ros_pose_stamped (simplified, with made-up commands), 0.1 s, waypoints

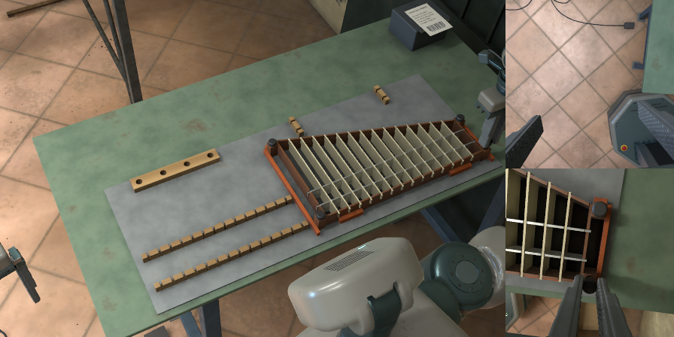R 322 -733 72, 0 0 -100, -21 -98 0, 18. L 505 363 239, 0 0 -100, 0 -100 0, 128. Base. Camera -139 324 1257, 49 -38 -79, -61 -79 0
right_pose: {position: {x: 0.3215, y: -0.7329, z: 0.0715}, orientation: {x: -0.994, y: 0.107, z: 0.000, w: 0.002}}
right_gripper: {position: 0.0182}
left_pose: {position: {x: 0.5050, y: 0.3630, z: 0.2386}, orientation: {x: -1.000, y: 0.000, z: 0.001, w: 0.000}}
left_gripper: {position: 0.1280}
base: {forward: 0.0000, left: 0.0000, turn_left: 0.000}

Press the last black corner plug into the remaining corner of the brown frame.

right_pose: {position: {x: 0.3216, y: -0.7327, z: 0.0717}, orientation: {x: -0.995, y: 0.104, z: -0.005, w: 0.002}}
right_gripper: {position: 0.0004}
left_pose: {position: {x: 0.5049, y: 0.3631, z: 0.2386}, orientation: {x: -1.000, y: 0.000, z: 0.001, w: 0.000}}
base: {forward: 0.0001, left: -0.0002, turn_left: 0.000}
